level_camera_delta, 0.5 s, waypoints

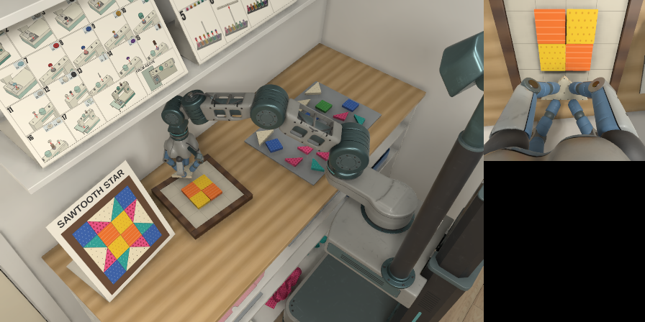R -202 1161 969, 0 100 0, -100 0 7, 30, tips 0 -25 158, 25 0 158, 0 24 157, -24 0 157. Base. Camera 1229, 0 76 65, 100 1 0

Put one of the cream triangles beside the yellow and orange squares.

R499506498500500501485t500505498i494500497m500494498r505500498 B500500500
